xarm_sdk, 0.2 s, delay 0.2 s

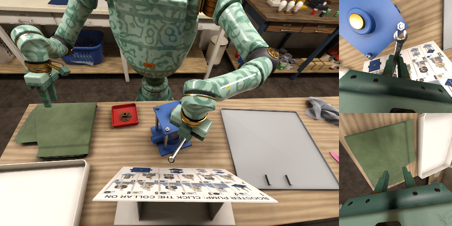R 446 -315 172, 34 -2 -94, 91 25 33, 38. L 515 203 190, -1 0 -100, 40 92 -1, 13. Base. Camera 770 148 660, -59 -2 -81, -14 99 8
right.set_servo_cartesian([445.6, -315.3, 171.5, 160.9, 6.0, 103.0])
right.set_gripper_position(294)
left.set_servo_cartesian([515.2, 203.3, 189.8, -179.7, -0.7, 156.5])
left.set_gripper_position(102)
base.move(0.0, 0.0, 0.0)

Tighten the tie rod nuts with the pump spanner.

right.set_servo_cartesian([445.6, -315.4, 171.6, 160.9, 6.0, 103.0])
left.set_servo_cartesian([489.0, 165.7, 226.0, -179.9, -0.4, 135.9])
left.set_gripper_position(2)
base.move(0.0, 0.1, 0.0)
